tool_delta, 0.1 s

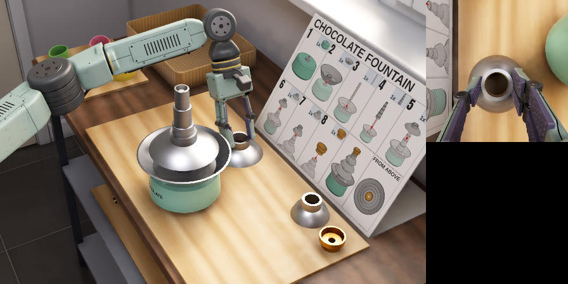R 57 848 1103, 19 91 -37, -89 0 -45, 45. Base. Camera 1767, 0 62 79, 100 0 0

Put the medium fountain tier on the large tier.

R500500500500500500491
